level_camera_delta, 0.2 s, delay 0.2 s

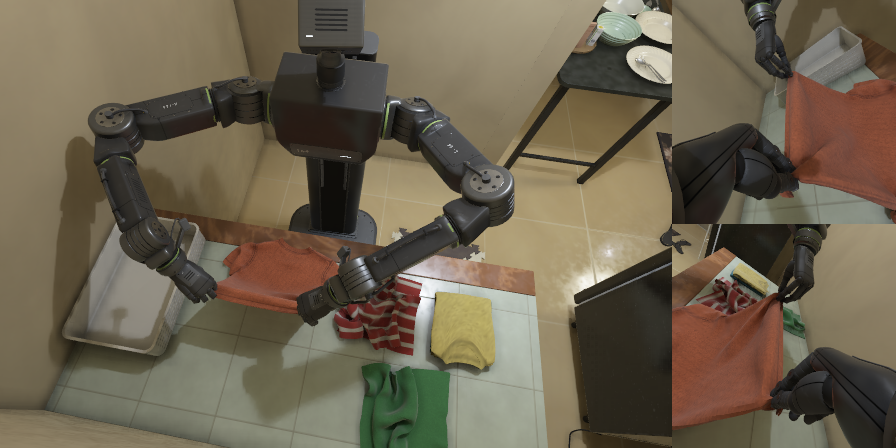R -279 851 269, 0 100 1, 81 0 -58, 0, tips 14 39 105, 19 45 106, 4 44 107, -11 38 102, -23 39 92. L -36 850 224, 0 100 1, 96 -1 27, 0, tips 13 -33 105, 18 -43 106, 5 -43 106, -10 -38 102, -23 -40 92. Base. Camera 1909, 2 89 46, 100 -2 0

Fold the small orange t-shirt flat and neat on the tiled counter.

R492547461499496499501t506540471i495473485m501486492r500501500l500500500 L493548461499500502500t507456470i497526485m499513492r500500500l500500500
